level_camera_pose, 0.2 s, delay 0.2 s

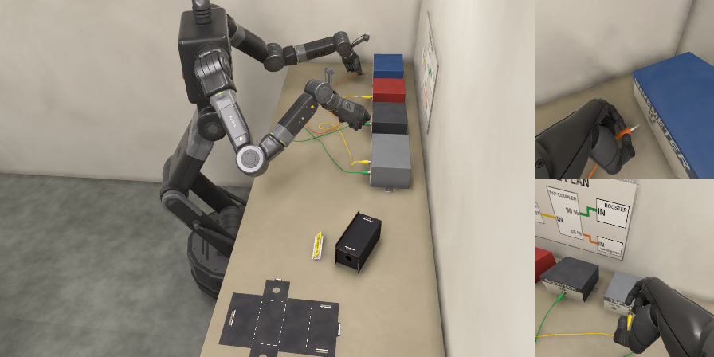R 231 939 1446, 11 91 41, 97 0 -25, 12, tips 17 28 106, 18 66 107, 6 44 74, -10 40 66, -22 39 60. L 356 1091 2077, 35 90 -25, -16 -21 -96, 2, tips 20 -35 106, 18 -57 108, 7 -45 63, -10 -43 55, -22 -42 51. Base. Camera 1112, -4 63 78, 100 7 0
R558735611511591541597500475012t500500500i500500500m500500500r500500500l500500500 L589773769535590475484479404002t500500500i500500500m500500500r500500500l500500500 B500500500

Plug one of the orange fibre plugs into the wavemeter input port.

Rl501500500 L591772769534590474480480404000t501493497i500506497m500501500r500501500
